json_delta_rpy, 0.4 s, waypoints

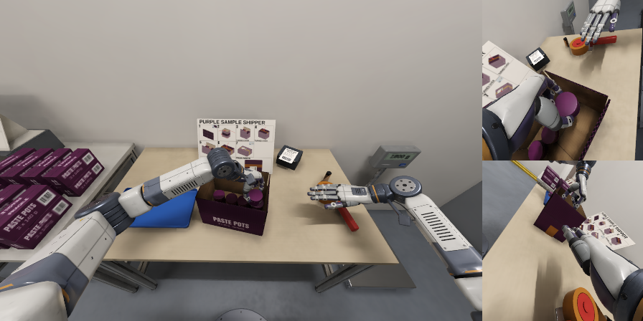R 463 -352 126, 8 27 -96, 28 92 28, 28, tips 56 104 75, 27 143 97, 4 150 106, -17 144 98, -39 120 88. L 496 -52 171, -20 -13 -97, -69 72 4, 32, tips 15 -14 124, 15 -78 125, 6 -45 63, -10 -42 56, -22 -42 51. Base. Head 0 43. Camera 133 0 687, 73 0 -68, 0 -100 0

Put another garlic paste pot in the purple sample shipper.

{"right": {"position": {"x": -0.3, "y": -0.4, "z": 0.1}, "grip": 0.30, "thumb": {"thumb_x": 0.3, "thumb_y": 0.2, "thumb_z": 0.3}, "index": {"index_x": -0.8, "index_y": -0.5, "index_z": 0.5}, "middle": {"middle_x": 0.5, "middle_y": 3.6, "middle_z": -4.8}, "little": {"little_x": -0.5, "little_y": 2.3, "little_z": -3.4}}, "left": {"position": {"x": -20.1, "y": -6.3, "z": -73.6}, "rotation": {"roll": -0.1, "pitch": -0.2, "yaw": 0.0}, "grip": 0.18, "thumb": {"thumb_x": 0.7, "thumb_y": -18.6, "thumb_z": -2.9}, "index": {"index_x": 1.7, "index_y": 18.7, "index_z": -3.0}, "middle": {"middle_x": 0.0, "middle_y": 0.0, "middle_z": -0.1}, "ring": {"ring_x": -0.2, "ring_y": -0.2, "ring_z": -0.3}, "little": {"little_x": 0.7, "little_y": 0.9, "little_z": 0.6}}, "base": {"forward": 0.0, "left": 0.1, "turn_left": 0.0}, "head": {"pan": 0.1, "tilt": 0.0}}
